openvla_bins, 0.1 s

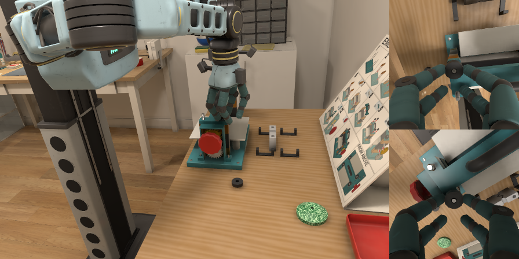R 85 -38 732, 11 88 46, 72 -39 57, 24, tips 19 -20 131, 19 20 131, -19 18 130, -19 -19 130. L 98 -124 894, 10 88 46, -37 46 -81, 22, tips 19 19 130, 19 -19 131, -19 -17 130, -19 17 130. Base. Camera 1257, -10 -88 -46

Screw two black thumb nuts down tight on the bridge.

126 128 127 132 159 144 12 128 132 126 128 123 124 128 124 125 128 133 124 130 127 130 132 159 144 13 128 126 127 128 130 127 128 129 127 128 127 127 128 128 128
